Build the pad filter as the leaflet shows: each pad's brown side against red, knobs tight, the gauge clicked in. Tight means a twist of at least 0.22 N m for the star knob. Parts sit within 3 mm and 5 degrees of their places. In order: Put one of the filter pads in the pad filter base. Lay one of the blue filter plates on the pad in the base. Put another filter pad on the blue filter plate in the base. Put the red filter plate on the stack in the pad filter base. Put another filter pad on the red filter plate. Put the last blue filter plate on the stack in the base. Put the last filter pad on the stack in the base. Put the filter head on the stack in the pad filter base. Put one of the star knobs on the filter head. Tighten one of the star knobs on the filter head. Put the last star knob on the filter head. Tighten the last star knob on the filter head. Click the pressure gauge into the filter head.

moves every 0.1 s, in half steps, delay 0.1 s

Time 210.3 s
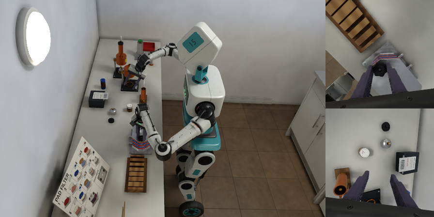C543 R464843671460592504410460514060e539793726 L494863562499600501425499566037e526807494

L502500499500600500500
L502500499498600501500
L502500499498600501500
L502500499498600501500e496484500
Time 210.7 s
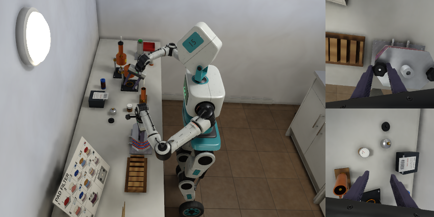C543 R464843671460592504409460514060e539793726 L494863562500600501491499600037e525805494

L502500499498600501500
L502500499500602500500
L502500499500602500500
L502500499498600501500
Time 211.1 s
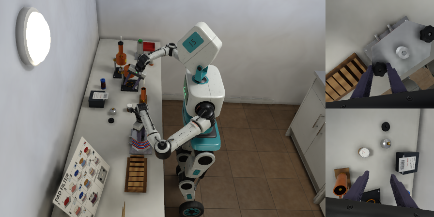C543 R464843671460592504410460514060e539793726 L494863562501600501562499578037e525803494

L501500497500600500500
L501500497500600500500e500488496
L501500497501600502500
L501500497501600502500
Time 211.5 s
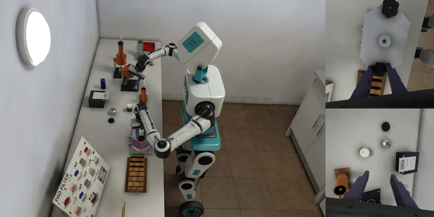C543 R464843671460592504410460514060e539793726 L494863562501600500599499514037e524800494

L501500497500600500500
L501500497500600500500
L501500497501602502500e499486498
L499500498501602502500
